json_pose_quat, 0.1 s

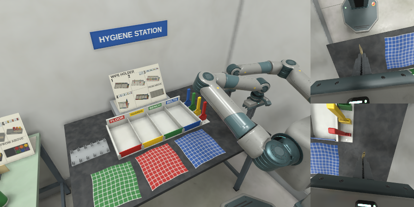R 605 -12 190, 0 0 -100, 4 -100 0, 3. L 399 -20 190, 0 1 -100, -3 100 1, 2. Base. Camera -189 815 982, 75 -27 -60, -36 -93 -4
{"right": {"position": [0.605, -0.012, 0.190], "rotation": [0.001, -1.000, -0.018, 0.000], "gripper": 0.003}, "left": {"position": [0.399, -0.020, 0.190], "rotation": [0.002, 0.016, -1.000, -0.003], "gripper": 0.002}, "base": [0.000, 0.000, 0.000]}

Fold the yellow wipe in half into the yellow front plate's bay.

{"right": {"position": [0.605, -0.006, 0.190], "rotation": [-0.003, -1.000, -0.019, 0.000], "gripper": 0.005}, "left": {"position": [0.399, -0.014, 0.190], "rotation": [0.002, 0.016, -1.000, 0.001], "gripper": 0.001}, "base": [0.001, 0.040, 0.003]}
